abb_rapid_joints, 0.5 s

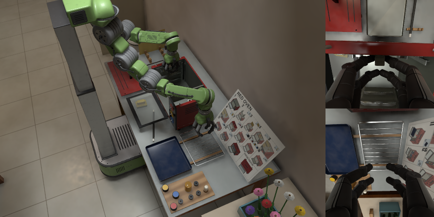R joints 51 27 15 61 134 122 86, 407 -632 176, 0 -11 -99, 100 0 0, 30, tips 18 -23 147, 18 23 147, -18 23 146, -18 -23 147. L joints -47 10 56 35 128 132 -2, 423 -147 210, -1 10 -99, 100 1 -1, 17, tips 19 16 146, 18 -17 146, -18 -6 143, -18 7 143. Torso joints 827. Base. Camera -78 -1389 1442, 21 60 -77, 93 -38 -5
T_ROB_R: MoveAbsJ [51.2,26.7,15.3,61.0,134.1,121.7,86.0], vmax, fine, tool0;
T_ROB_R: g_MoveTo 29.9;
T_ROB_R: Set_thumb [18.4,-23.2,147.0];
T_ROB_R: Set_index [18.4,22.8,146.6];
T_ROB_R: Set_middle [-18.4,22.7,146.5];
T_ROB_R: Set_ring [-18.4,-22.8,146.6];
T_ROB_L: MoveAbsJ [-47.0,9.7,55.6,35.1,127.8,132.4,-2.1], vmax, fine, tool0;
T_ROB_L: g_MoveTo 16.8;
T_ROB_L: Set_thumb [18.6,16.2,146.0];
T_ROB_L: Set_index [18.4,-16.6,146.4];
T_ROB_L: Set_middle [-18.4,-6.4,142.9];
T_ROB_L: Set_ring [-18.4,6.7,142.7];
Set_torso [827.0];
Set_base [0.0,0.0,0.0];

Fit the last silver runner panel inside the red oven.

T_ROB_R: MoveAbsJ [51.2,26.7,15.3,61.1,134.1,121.8,85.9], vmax, fine, tool0;
T_ROB_R: g_MoveTo 30.0;
T_ROB_R: Set_thumb [18.4,-23.5,146.1];
T_ROB_R: Set_index [18.4,23.0,146.7];
T_ROB_R: Set_middle [-18.4,21.9,146.6];
T_ROB_R: Set_ring [-18.4,-23.0,146.7];
T_ROB_L: MoveAbsJ [-47.1,9.6,59.2,33.6,125.1,136.3,-4.8], vmax, fine, tool0;
T_ROB_L: g_MoveTo 29.7;
T_ROB_L: Set_thumb [18.6,22.8,145.8];
T_ROB_L: Set_index [18.4,-22.6,146.2];
T_ROB_L: Set_middle [-18.4,-19.6,145.4];
T_ROB_L: Set_ring [-18.4,18.9,145.2];
Set_base [0.1,-0.1,0.0];
